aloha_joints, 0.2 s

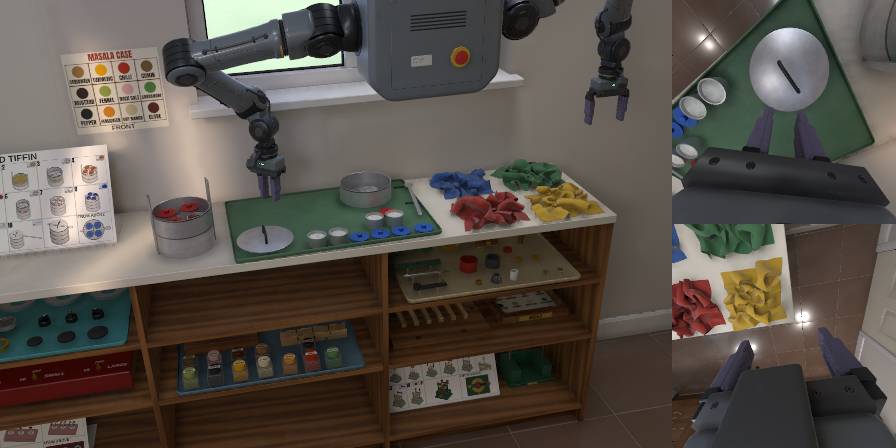R joints 14 123 -70 115 -32 12 96, 166 -626 1125, 0 0 -100, 0 -100 0, 94. L joints 43 82 -88 122 -53 -28 75, 243 385 980, 0 0 -100, 72 69 0, 32. Torso joints 638. Base. Camera -1623 566 1822, 87 -17 -45, -22 -98 -4
[0.748, 1.426, -1.534, 2.136, -0.922, -0.483, 1.304, 0.34, 0.251, 2.153, -1.220, 1.999, -0.550, 0.205, 1.668, 1.00, 0.638, 0.000, 0.000, 0.000]

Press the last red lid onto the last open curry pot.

[0.826, 1.277, -1.615, 2.151, -0.992, -0.566, 1.465, 0.34, 0.252, 2.154, -1.221, 1.999, -0.549, 0.207, 1.667, 1.00, 0.638, 0.000, 0.000, 0.000]
